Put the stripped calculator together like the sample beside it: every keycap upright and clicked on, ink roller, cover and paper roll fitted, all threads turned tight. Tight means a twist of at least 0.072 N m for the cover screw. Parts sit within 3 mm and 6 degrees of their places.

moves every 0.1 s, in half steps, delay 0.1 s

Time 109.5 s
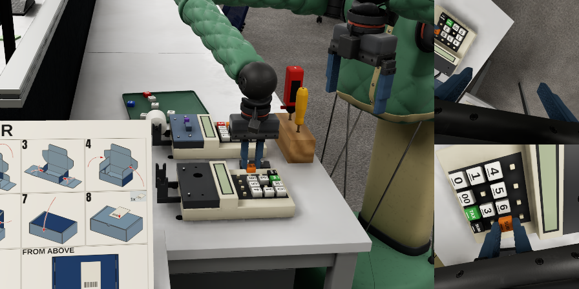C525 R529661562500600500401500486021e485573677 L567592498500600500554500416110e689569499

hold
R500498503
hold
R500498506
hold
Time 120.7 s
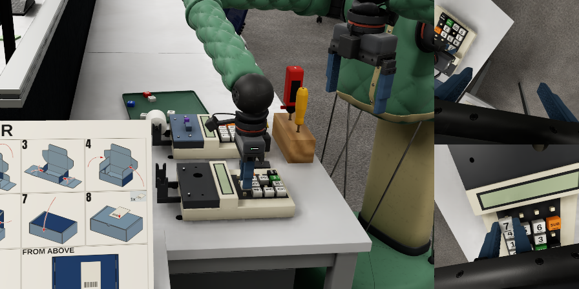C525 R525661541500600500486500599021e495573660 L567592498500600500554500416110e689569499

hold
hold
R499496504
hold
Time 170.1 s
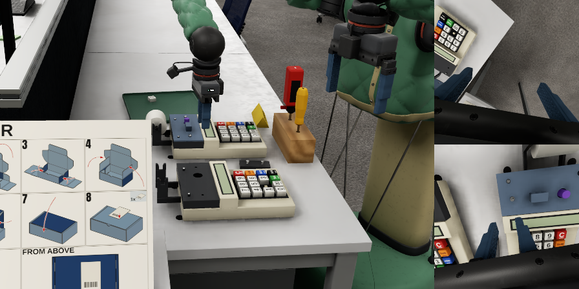C525 R498653607500600499475501597030e476559723 L567592498500600500554500416110e689569499

R456498605501494501500e497510598
R455496604500494500500e502512599
R454496605500496500500e507512599
R454498608500496500500e512514600
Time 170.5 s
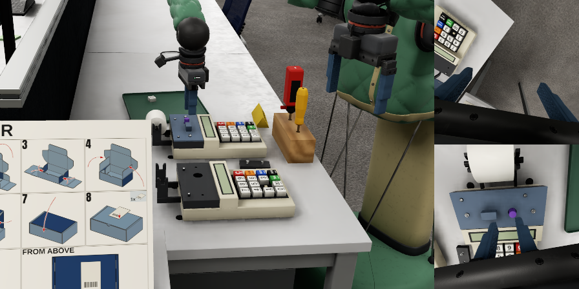C525 R489653629500600500471500596030e476560746 L567592498500600500554500416110e689569499

R455498607500494500500
R455496607501494501500
R456500605503494500500
R456500605501494499500e527516590
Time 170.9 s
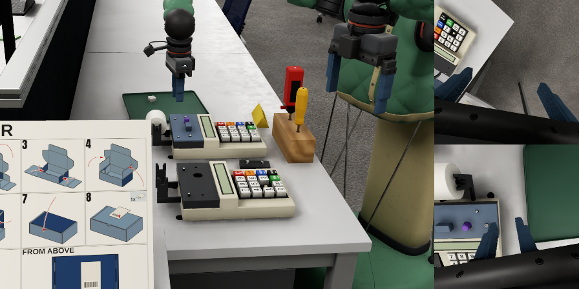C525 R479653651500600500467500594030e480563771 L567592498500600500554500416110e689569499

R454498608500494500500
R455496607500494500500
R455498607500494500500
R456502605500496500500e540522580
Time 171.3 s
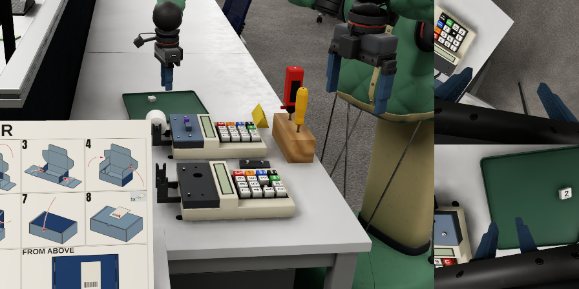C525 R469653674500600500462500593030e488567793 L567592498500600500554500416110e689569499

R455510604501496501500
R456518600501494501500
R463542590500494500500
R469560575500494500500
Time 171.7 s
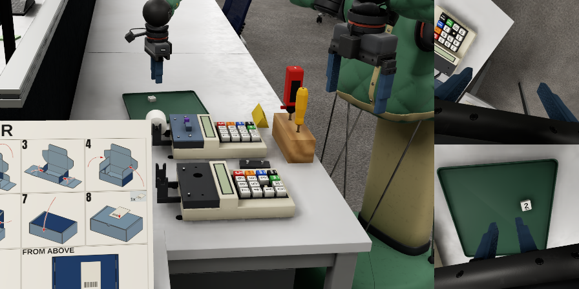C525 R460656696500600500459500591030e498573812 L567592498500600500554500416110e689569499

R481562546
R493548518501498501500e491506489
R500526506
R501506501
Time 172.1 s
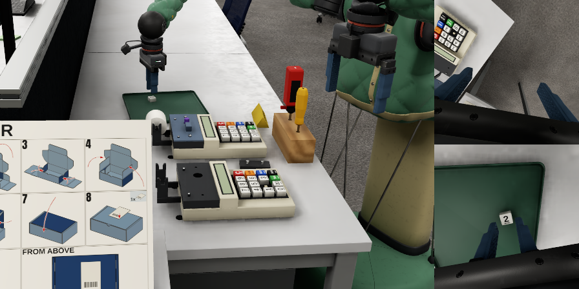C525 R456669704500600500456500590030e501579818 L566592498500600500554500416110e689569499

R503498500500500500500
hold
hold
R501508499
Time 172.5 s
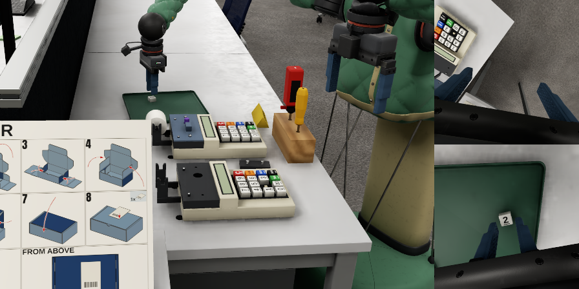C525 R457669704500600500456500590030e501579818 L566592498500600500554500416110e689569499

R501520499
R501522499
R501516501
R501508501e491514489
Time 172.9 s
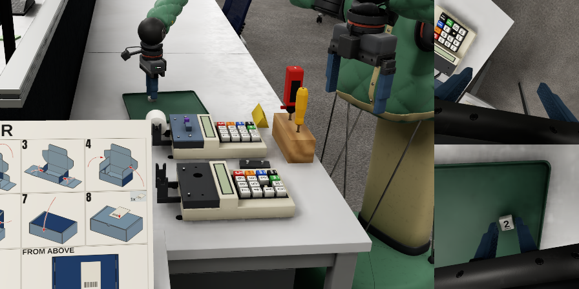C525 R456673704500600500456500590030e500579816 L566592498500600500554500416110e689569499

Re494518494
hold
hold
hold
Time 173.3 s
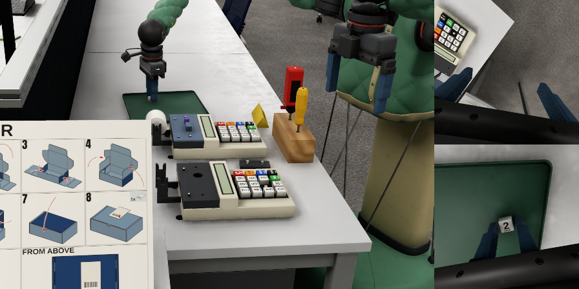C525 R456674704500600500456500590030e500582817 L566592498500600500554500416110e689569499

R503498500500500500470
hold
hold
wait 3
R501482501
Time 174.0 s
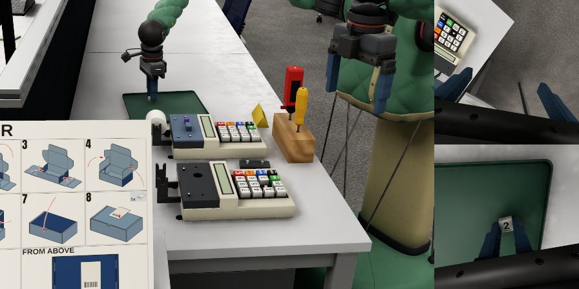C525 R457674704500600500456500590021e500582817 L566592498500600500554500416110e689569499

R503454500
R511432489500502500500
R528418468500504500500
R547432448500504500500e477474466
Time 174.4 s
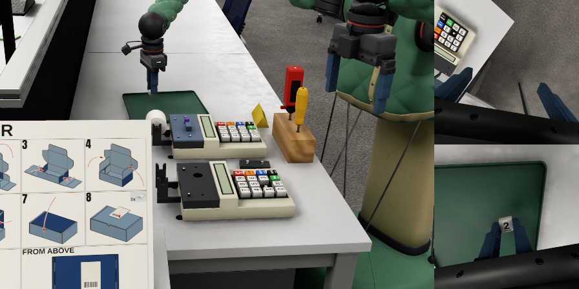C525 R457666703500600500457500590021e501581818 L566592498500600500554500416110e689569499

R562458430500506500500e465472450
R572482420e456474433
R574494418500506500500e453480422
R572496417500506500500e453480422
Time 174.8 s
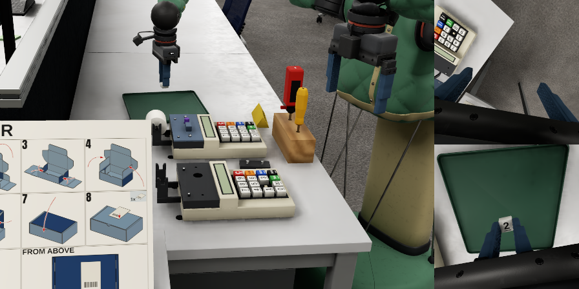C525 R469657689500600500460500592021e496576810 L567592498500600500554500416110e689569499

R576498415499506499500e452482409
R574498418499504499500e455486409
R575498417499504499500e456486402
R571498415499506499500e459486396
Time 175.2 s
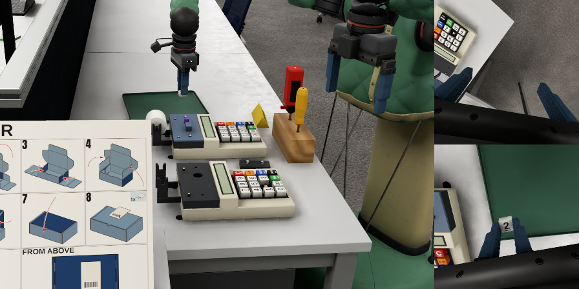C525 R485657671500600500464500593021e487571793 L566592498500600500554500416110e689569499

R569496414500506500500e461486387
R568498413500506500500e464486385
R564498411e470490382
R562496407497504500500e474494377
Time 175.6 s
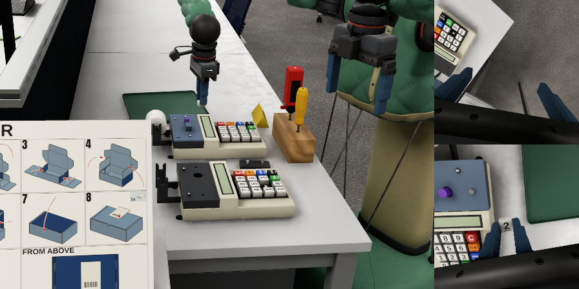C525 R499657652500600501468499595021e479567771 L567592497500600500554500416110e689569499

R558498406497506500500e480496377
R554498404499506499500e485494374
R549498406500506500500
R546496403500506500500
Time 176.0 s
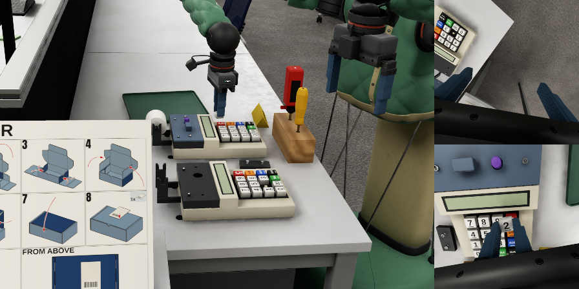C525 R512657631500600500472500596021e474565746 L567592497500600500554500416110e689569499

R544498400499506501500
R541498397497506500500e508506377
R538496398
R535496398499504499500
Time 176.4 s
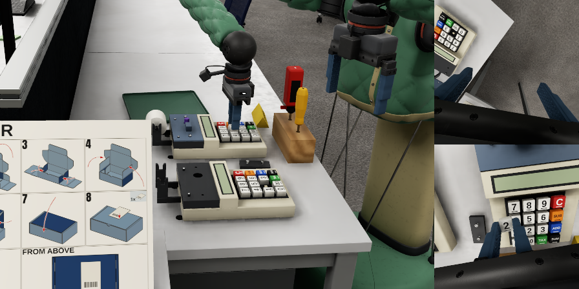C525 R521657609500600501476499597021e475565720 L567592497500600500554500416110e689569499

R534498396500506500500
R529498398499506501500e526510389
R531496396499506501500
R528494396497506500500
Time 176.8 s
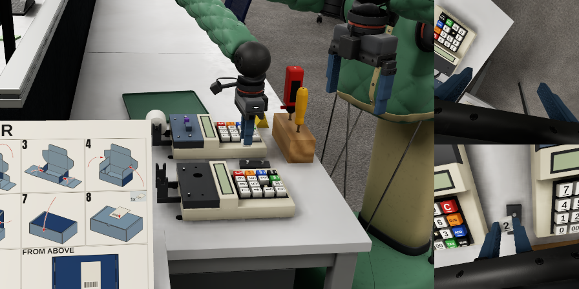C525 R528657586500600501480499598021e479566697 L567592497500600500554500416110e689569499

R529496395497504500500
R529500395499504501500
R528504399499506501500
R523510416
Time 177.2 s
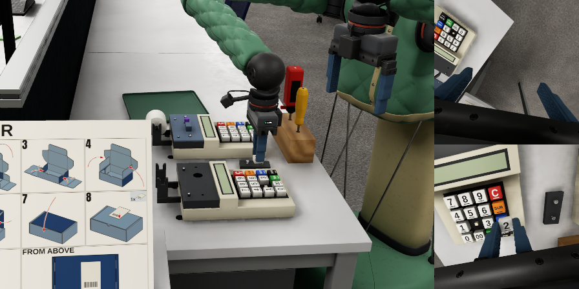C525 R534657563500600501483499599021e487568675 L567592498500600500554500416110e689569499

R515518445497504500500
R508518474
hold
hold
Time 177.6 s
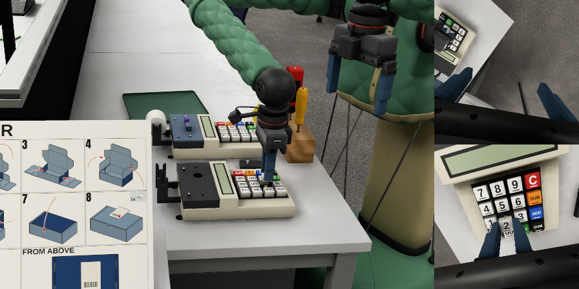C525 R538661549500600500487500599021e492572664 L567592497500600500554500416110e689569499

hold
hold
R499506501
R499514501
